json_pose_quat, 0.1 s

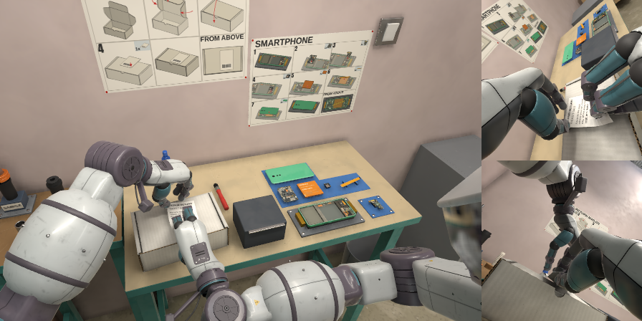R 660 182 103, 89 6 -45, 45 3 89, 0, tips 22 50 153, 30 66 154, 6 66 154. L 749 190 114, 25 4 -97, -45 89 -8, 22, tips 21 -37 153, 30 -79 155, 6 -80 154. Base. Camera 123 214 712, 75 -25 -61, -31 -95 2
{"right": {"position": [0.660, 0.182, 0.103], "rotation": [0.358, 0.583, 0.621, 0.382], "gripper": 0.000, "thumb": [0.022, 0.050, 0.153], "index": [0.030, 0.066, 0.154], "middle": [0.006, 0.066, 0.154]}, "left": {"position": [0.749, 0.190, 0.114], "rotation": [0.128, -0.235, 0.963, -0.011], "gripper": 0.022, "thumb": [0.021, -0.037, 0.153], "index": [0.030, -0.079, 0.155], "middle": [0.006, -0.080, 0.154]}, "base": [0.000, 0.000, 0.000]}

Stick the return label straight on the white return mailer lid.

{"right": {"position": [0.658, 0.182, 0.103], "rotation": [0.354, 0.586, 0.624, 0.377], "thumb": [0.022, 0.051, 0.152], "index": [0.030, 0.065, 0.153], "middle": [0.006, 0.065, 0.154]}, "left": {"position": [0.750, 0.186, 0.113], "rotation": [0.127, -0.235, 0.964, -0.012]}}
